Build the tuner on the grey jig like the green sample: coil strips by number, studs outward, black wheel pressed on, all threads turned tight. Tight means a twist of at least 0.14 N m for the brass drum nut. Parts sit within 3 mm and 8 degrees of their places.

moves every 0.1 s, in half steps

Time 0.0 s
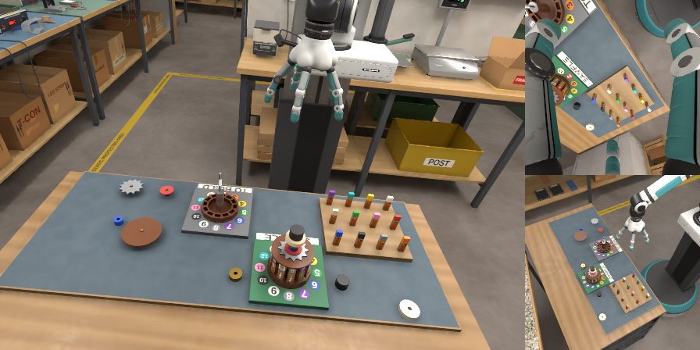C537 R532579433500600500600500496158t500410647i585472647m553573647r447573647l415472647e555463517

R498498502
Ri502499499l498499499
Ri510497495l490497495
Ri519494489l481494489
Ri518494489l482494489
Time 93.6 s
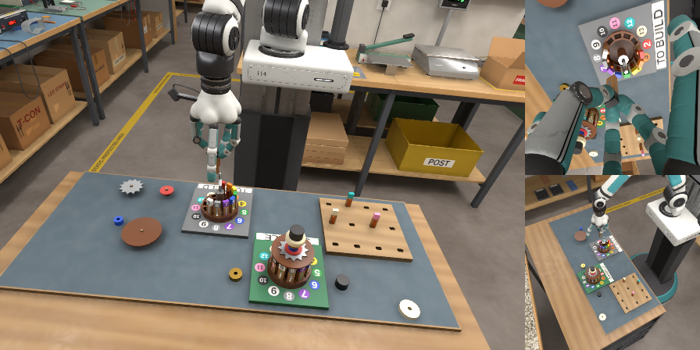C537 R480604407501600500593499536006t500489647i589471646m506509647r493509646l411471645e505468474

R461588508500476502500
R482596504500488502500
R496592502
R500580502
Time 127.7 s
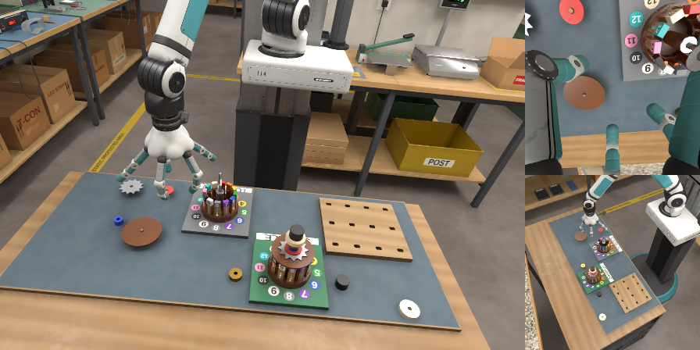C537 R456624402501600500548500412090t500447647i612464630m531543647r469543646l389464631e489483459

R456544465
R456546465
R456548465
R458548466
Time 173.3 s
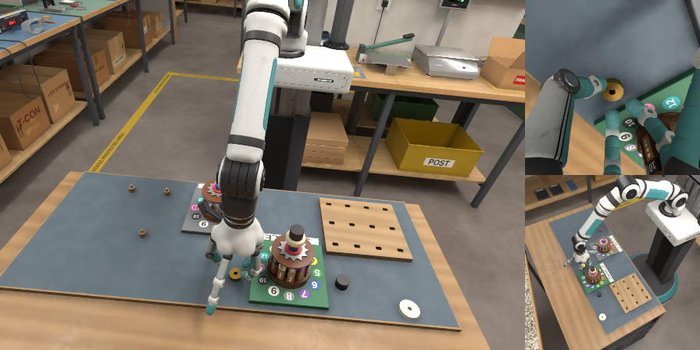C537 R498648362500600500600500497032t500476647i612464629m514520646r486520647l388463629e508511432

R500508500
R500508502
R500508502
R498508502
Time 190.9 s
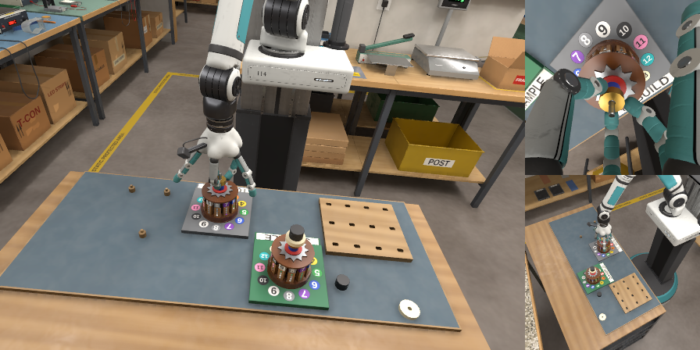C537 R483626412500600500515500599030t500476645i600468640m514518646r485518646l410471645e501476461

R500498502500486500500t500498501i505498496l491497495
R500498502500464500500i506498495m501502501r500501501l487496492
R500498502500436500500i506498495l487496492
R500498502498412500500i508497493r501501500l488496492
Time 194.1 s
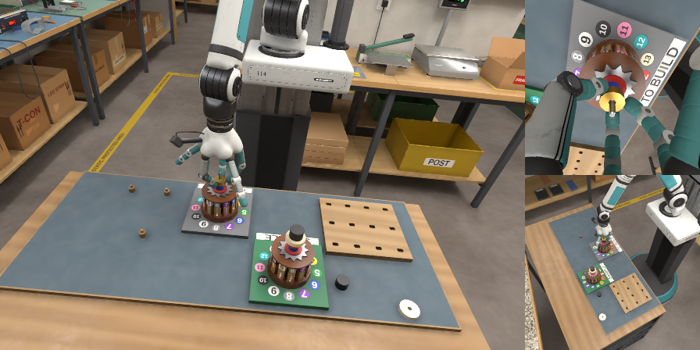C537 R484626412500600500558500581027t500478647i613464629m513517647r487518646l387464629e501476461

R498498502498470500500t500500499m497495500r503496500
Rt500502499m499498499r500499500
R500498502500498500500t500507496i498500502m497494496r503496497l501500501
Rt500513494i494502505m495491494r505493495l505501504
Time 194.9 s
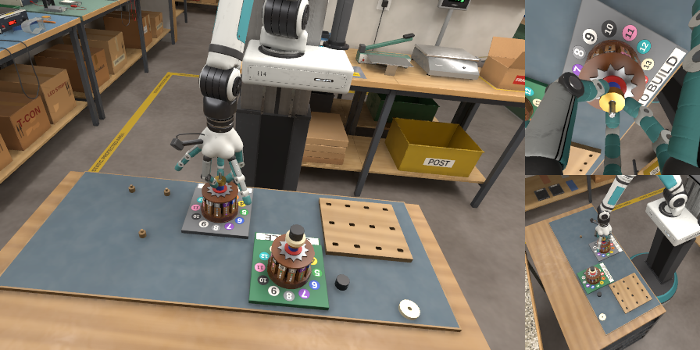C537 R483626412500600500551500586024t500480646i605466636m511517647r488517646l395466636e501476462

Ri494502504l506502505
Ri494502504m494488494l506502504
Ri493502504l503501502
Ri493502504
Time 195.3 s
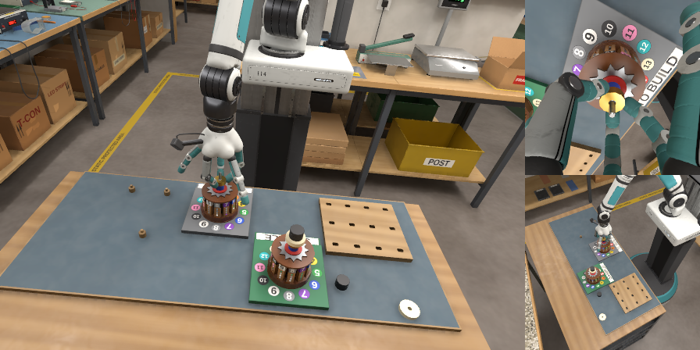C537 R483626412500600500551500586024t500480647i597469641m511517647r488517646l401468641e501476462

Rt500513493i493502504l502501501
Ri494502503
R500496504500504500500
R500496502500524500500i497501501m495488493l504501502
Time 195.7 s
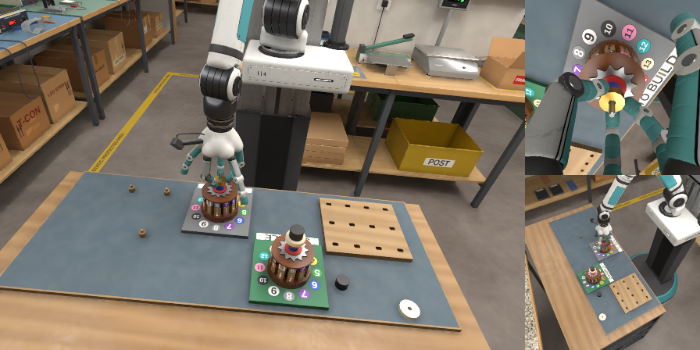C537 R484626412500600500554500584024t500480647i590471644m511516647r488517646l403469642e501476462

R500496502500548500500
R500496502500576500500
R500496502500598500500m492491494r504490495l503501502
R500498502500606500500
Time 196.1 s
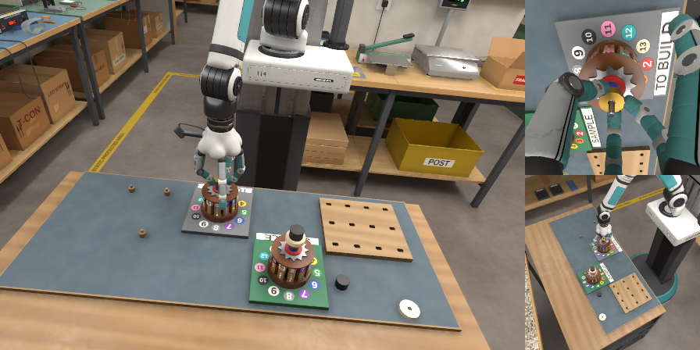C537 R484626412500600500588500548023t500480646i589471645m513514646r490518646l407470643e501476462

R500498502500606500500t500512494r503489495
R500496500500608498500
R500496500500608498500
R498498500500608500500r503489494l499500499
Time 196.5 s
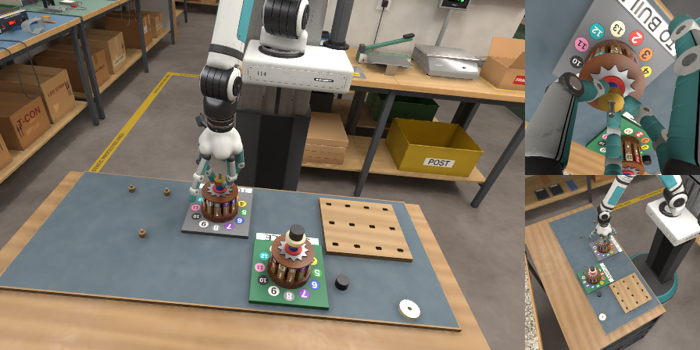C537 R484626412500600500592500461023t500481646i589471645m512515646r489518646l408470645e501476462

R498498500500606500500
R498496500500606500500
R498496502500608500500m492492494r502488495l502500500
R498498502500608500500
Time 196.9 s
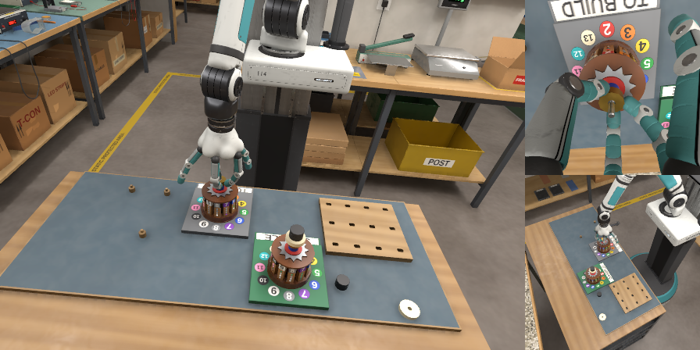C537 R484626412500600500537500407023t500481646i589471645m512515646r489518646l409470644e501476461

R498498502500608500500l503501501
R496496502500608500500
R496498502498606500500
R496498502498606500500
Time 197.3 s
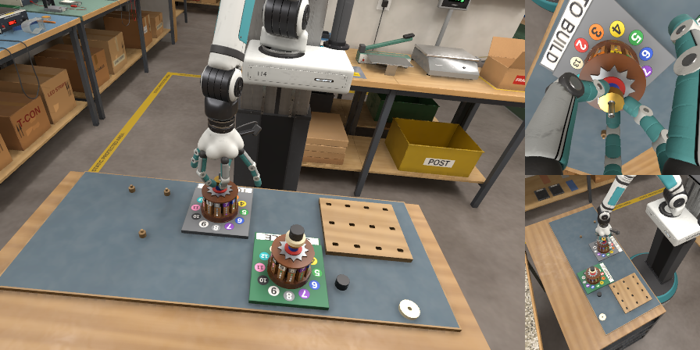C537 R484627412500600500459500409023t500481646i589471645m511515646r489517646l411471645e501476461

R496496504500608498500
R496498504500608498500
R496498504500608500500
R499498506500608500500
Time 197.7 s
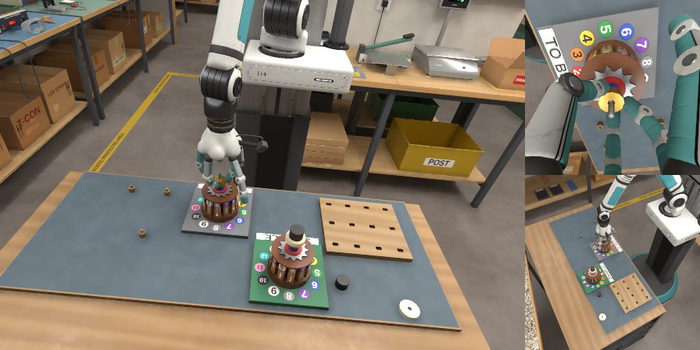C537 R484627412500600500406500466023t500480646i589471645m511515646r489517646l411471645e501476461

R499498506500606500500
R499498506500606500500r502487494
R499498506500608500500
R501498506500608498500
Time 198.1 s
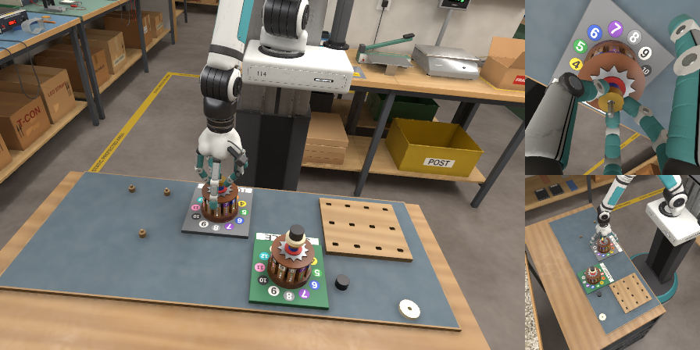C537 R483627412500600499410500543023t500480646i589471645m511515646r488517646l411471645e501476461

R501498506500608498500
R501498506502608500500
R503498506502606500500
R502498504500606500500
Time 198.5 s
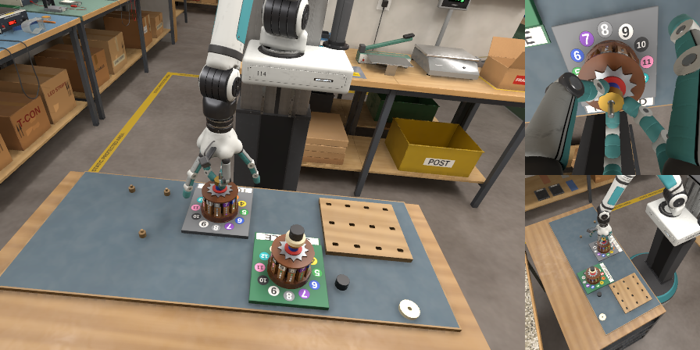C537 R483627412500600500467500595023t500480646i589471645m511515646r488517646l411471645e501476461

R502498504500600500500t500509496m495495497r502491496
R502498504500574500500t500503499m499498499r501497499
R502498504500544500500t500499500m501500500r500501500
R502498502500520500500m500501500r499500500
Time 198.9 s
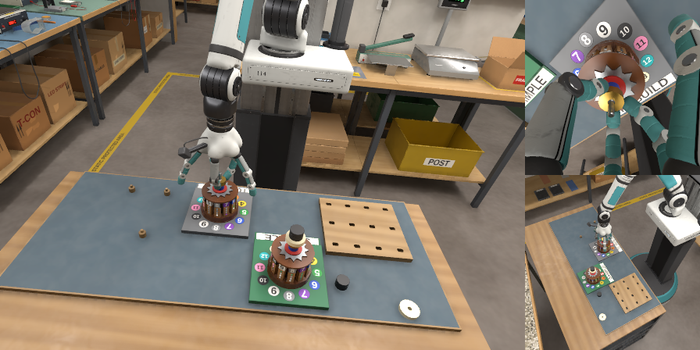C537 R483626412500600499515501599026t500479647i589471645m512516647r488518647l411471645e501476462

Rm500501500r498500500
Rt500499499r499500499
Rt500497499m501502499r498503499
Rt500496500m502503499
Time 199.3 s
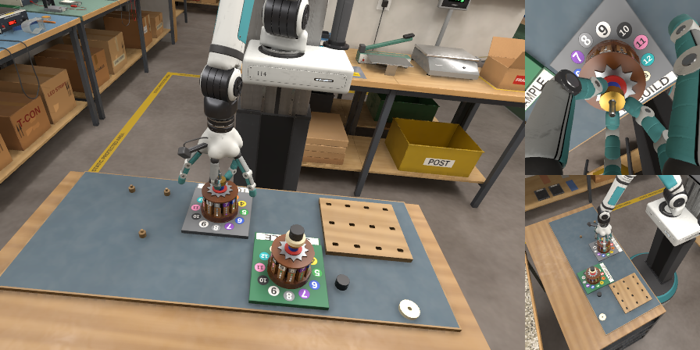C537 R484627412500600500515500599029t500477646i589471645m513518646r486519646l411471645e501476461

Rt500498500r499502500
R500498502500486500500i508497496l492497496
R500498502500464500500i513496493m501501501r500500501l487496493
R498498502500436500500i513496492l487496492
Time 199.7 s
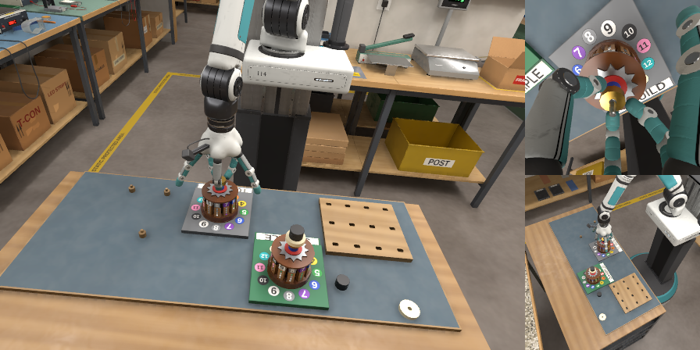C537 R484626412500600500497500600034t500475646i598468641m514520646r485521646l402468640e501476461

R498498502500412500500i513496491l487496491
R498498502500398500500i511496492l489496492
R500498502500394500500i509497493l491497493
R500498502500394500500i505498495l495498495
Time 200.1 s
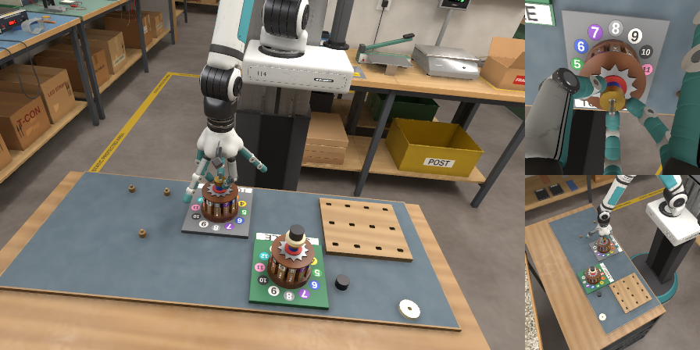C537 R484626412500600500430500571034t500475646i611464631m515520647r485521647l389464631e501476461

R500500502500394500500
R498500502500392500500i503499497l497499497
R498498502500392500500i502500498l498499498
R498498502500394500500
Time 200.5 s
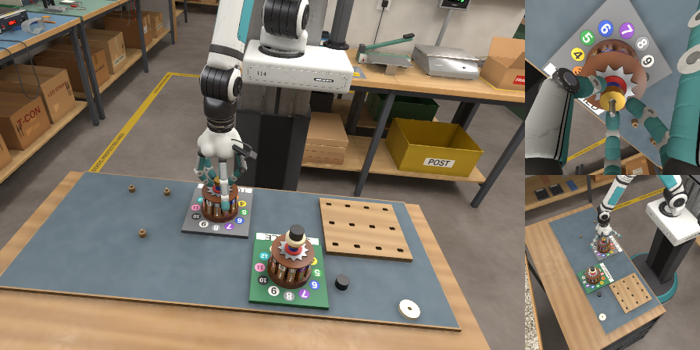C537 R484626412500600500400500499034t500475646i609465633m515520647r485521647l391464632e501476461

R500498502500394500500i503499498l496499496
R500498502500392500500i502499498l496499496
R500498502500392500500i504499496
R500500502500394500500i503499497l497499498
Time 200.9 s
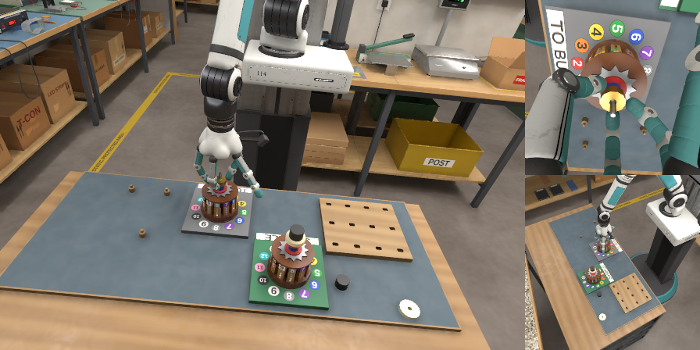C537 R484626412500600500431500428034t500475646i611464631m515520647r485521647l390464632e501476462

R498500502500394500500
R498498502500392500500l497499497
R500498502500392500500
R500498502500394500500
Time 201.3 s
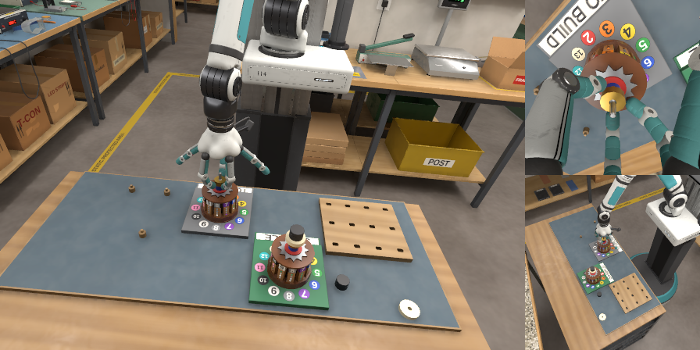C537 R484627412500600500503500400034t500475646i612463629m515520647r485521647l387463629e501476461

R500498502500394500500
R498498502500392500500
R498498502500392500500
R500498502500394500500
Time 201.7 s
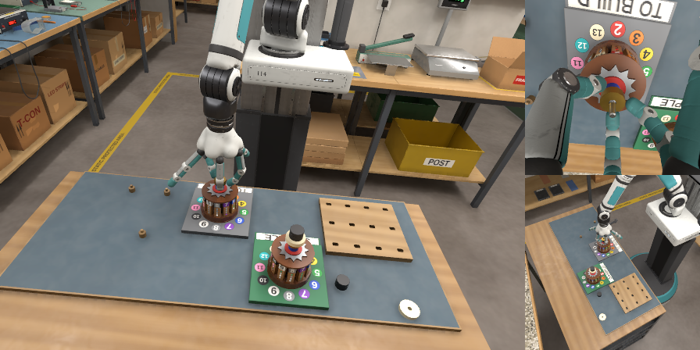C537 R484626412500600500574500433034t500475646i612463629m515520647r485521647l387463629e501476461

R500498502498394500500
R500500502498392500500
R498500502500392500500
R498498502500394502500
